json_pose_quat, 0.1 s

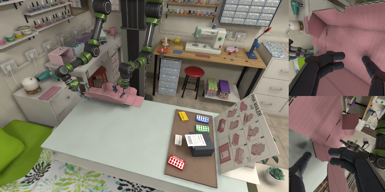R 606 -171 385, -29 86 -42, -59 19 79, 43, tips 0 -68 146, 12 -8 133, -12 -8 133. L 557 16 374, -2 -67 -74, 2 74 -68, 42, tips 0 67 146, 12 8 133, -12 9 133. Base. Camera 1513 448 1156, -76 -15 -63, -21 98 2
{"right": {"position": [0.606, -0.171, 0.385], "rotation": [0.054, -0.345, 0.769, 0.535], "gripper": 0.043, "thumb": [0.000, -0.068, 0.146], "index": [0.012, -0.008, 0.133], "middle": [-0.012, -0.008, 0.133]}, "left": {"position": [0.557, 0.016, 0.374], "rotation": [0.003, -0.013, -0.932, 0.362], "gripper": 0.042, "thumb": [0.000, 0.067, 0.146], "index": [0.012, 0.008, 0.133], "middle": [-0.012, 0.009, 0.133]}, "base": [0.000, 0.000, 0.000]}

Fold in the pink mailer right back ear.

{"right": {"position": [0.593, -0.148, 0.389], "rotation": [0.054, -0.343, 0.770, 0.536], "index": [0.012, -0.009, 0.133], "middle": [-0.012, -0.009, 0.133]}, "left": {"position": [0.556, 0.017, 0.364], "rotation": [0.004, -0.015, -0.927, 0.375], "gripper": 0.065, "thumb": [0.000, 0.091, 0.135], "index": [0.012, 0.007, 0.133], "middle": [-0.012, 0.009, 0.132]}, "base": [0.000, 0.000, 0.001]}
